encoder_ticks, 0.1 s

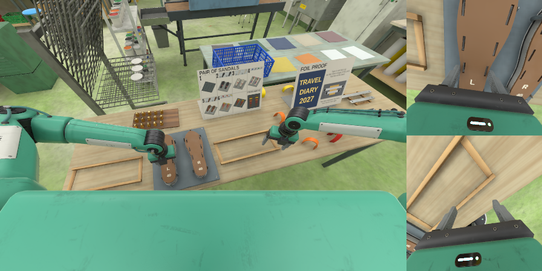R joints 92 66 -123 117 76 -62 71, 461 -359 901, 0 0 -100, -29 -96 0, 87. L joints 75 46 -113 126 -120 70 -79, 384 182 862, 0 0 -100, 24 -97 0, 68. Torso joints 729. Base. Head 0 57. Camera 125 -1 1507, 55 0 -84, 0 -100 0
3098,2801,654,3374,2912,1338,2851,87,2898,2574,765,3482,682,2849,1149,68,729,0,0,2048,2048,2694

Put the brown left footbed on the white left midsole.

3098,2801,654,3374,2912,1338,2851,87,2887,2570,762,3471,671,2842,1150,61,729,0,0,2048,2048,2694
